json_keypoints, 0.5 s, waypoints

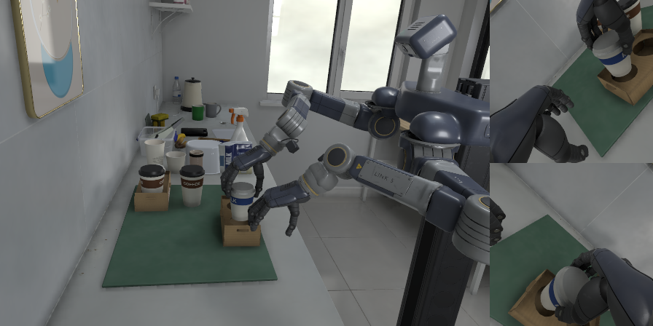R 515 120 154, 8 3 -100, 94 33 9, 65, tips 15 9 125, 21 89 126, 4 89 125, -13 86 121, -27 84 111. L 426 269 138, 14 -1 -99, -99 7 -14, 68, tips 15 -6 124, 21 -89 126, 4 -88 125, -12 -89 122, -27 -90 109. Base. Camera 437 1084 584, 8 -94 -33, -99 -10 6
{"right": {"points": [504.7, 116.7, 273.9, 474.6, 105.7, 150.7, 554.6, 133.8, 158.0], "thumb": [15.0, 8.9, 124.8], "index": [20.5, 88.8, 125.9], "middle": [3.8, 89.3, 125.4], "ring": [-12.7, 85.6, 121.4], "little": [-27.2, 83.9, 110.7]}, "left": {"points": [409.7, 270.6, 256.9, 382.8, 272.7, 132.0, 469.6, 266.3, 144.1], "thumb": [14.9, -5.5, 124.2], "index": [21.0, -88.5, 125.5], "middle": [4.0, -88.3, 125.3], "ring": [-12.2, -89.2, 121.6], "little": [-27.2, -90.5, 108.8]}, "base": [0.0, 0.0, 0.000]}

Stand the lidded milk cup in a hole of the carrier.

{"right": {"points": [505.0, 118.0, 248.9, 480.3, 107.2, 126.8, 546.6, 130.6, 131.6], "thumb": [15.0, 23.7, 123.9], "index": [20.5, 78.9, 126.1], "middle": [4.1, 85.1, 124.7], "ring": [-12.4, 83.9, 121.4], "little": [-27.9, 86.1, 109.1]}, "left": {"points": [409.6, 270.6, 256.9, 382.5, 272.7, 132.0, 469.7, 266.2, 144.1], "thumb": [15.2, -5.2, 124.2], "index": [20.9, -87.9, 125.1], "middle": [4.0, -87.8, 125.3], "ring": [-12.2, -89.0, 121.6], "little": [-27.9, -91.1, 108.6]}, "base": [0.0, 0.1, 0.000]}
